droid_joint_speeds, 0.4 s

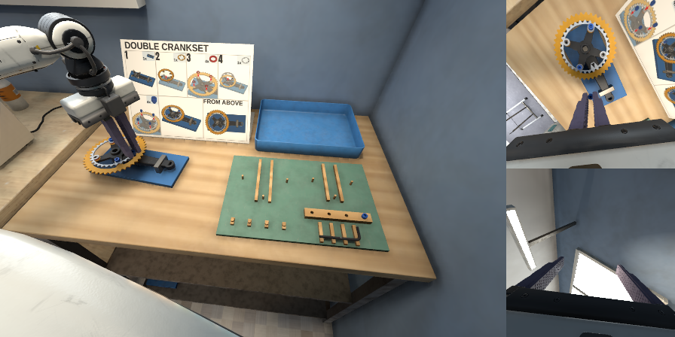R joints 167 -6 148 8 88 57 -125, 385 -15 1883, 63 71 32, 44 2 -90, 128. L joints 112 82 -110 100 -87 91 98, 402 473 977, 0 -1 -100, 99 -16 0, 12. Torso joints 391. Base. Head 22 48. Camera 143 30 1359, 62 26 -74, 38 -92 0

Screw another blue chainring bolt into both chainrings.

[0.00, 0.00, 0.00, 0.00, 0.00, 0.00, 0.00, 0.00, -0.06, 0.19, 0.11, -0.57, -0.09, 0.07, -0.20, 0.95, 0.000, 0.000, 0.000, 0.000, 0.00, 0.00]
